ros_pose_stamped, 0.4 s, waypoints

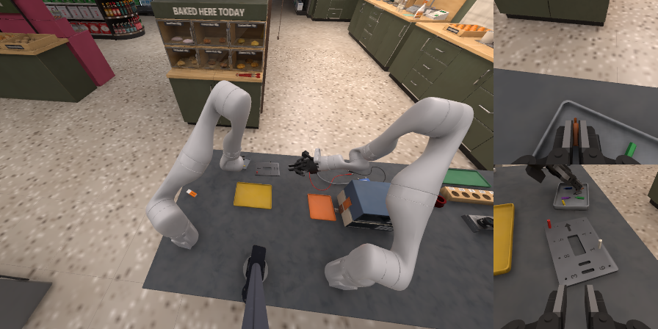R 518 -111 87, 11 82 -57, 99 -14 0, 17. L 564 241 30, 69 19 -70, 26 -97 0, 5. Camera -86 17 820, 61 14 -78, 22 -98 0
right_pose: {position: {x: 0.5184, y: -0.1115, z: 0.0871}, orientation: {x: -0.667, y: -0.581, z: -0.351, w: 0.306}}
right_gripper: {position: 0.0170}
left_pose: {position: {x: 0.5643, y: 0.2414, z: 0.0297}, orientation: {x: -0.913, y: -0.119, z: -0.387, w: 0.051}}
left_gripper: {position: 0.0047}

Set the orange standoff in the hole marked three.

right_pose: {position: {x: 0.5178, y: -0.1109, z: 0.0868}, orientation: {x: -0.667, y: -0.582, z: -0.351, w: 0.306}}
left_pose: {position: {x: 0.5609, y: 0.2311, z: 0.0512}, orientation: {x: -0.908, y: -0.154, z: -0.388, w: 0.033}}
left_gripper: {position: 0.0062}
